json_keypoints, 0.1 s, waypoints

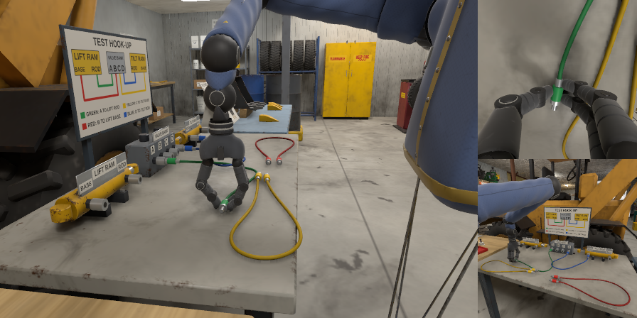R 599 11 21, -1 0 -100, -97 -25 1, 12, tips 0 -19 175, 15 16 177, -15 16 178. Base. Camera 332 758 354, 28 -92 -27, -96 -28 -2
{"arm": {"points": [600.1, 10.9, 141.4, 614.6, 15.1, 21.3, 583.5, 7.0, 21.6], "thumb": [0.0, -18.5, 175.4], "index": [15.2, 16.1, 177.1], "middle": [-15.2, 16.1, 177.5]}, "base": [0.0, 0.0, 0.000]}

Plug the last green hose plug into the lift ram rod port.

{"arm": {"points": [603.3, 10.8, 159.2, 611.8, 13.2, 39.1, 592.4, 8.3, 39.3], "thumb": [0.0, 14.1, 157.3], "index": [15.2, -9.2, 164.8], "middle": [-15.2, -11.7, 164.6]}, "base": [0.0, 0.1, 0.000]}
